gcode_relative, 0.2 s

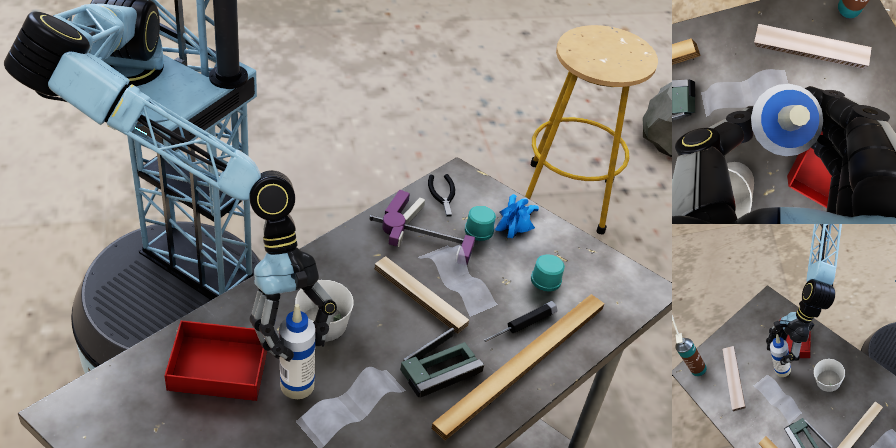R 386 775 162, 30 47 -83, 85 -53 0, 57, tips 0 -39 175, 30 29 178, 0 41 178, -30 35 178. Camera 1259 1466 1553, -58 -41 -70, -61 79 4

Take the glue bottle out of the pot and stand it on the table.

G91 G1 X0.1 Y-0.3 Z-11.7 A0.0 B0.0 C0.0 S42.4
